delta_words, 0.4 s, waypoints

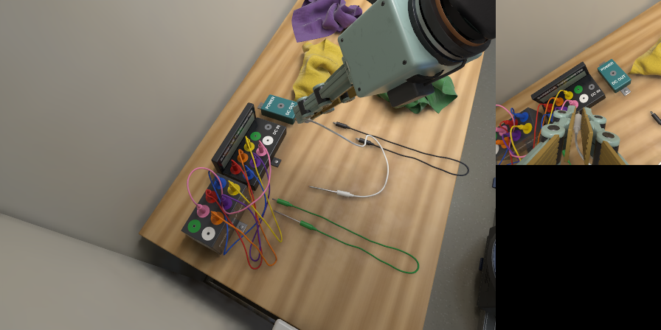R 55 398 326, -48 83 28, 84 35 41, 10. Base. Camera 615, -13 87 48, 99 14 0

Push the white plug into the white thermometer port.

R left 10 up 5 away 9 tipnear 5 cw 4 tipright 1 close 10 B500500500
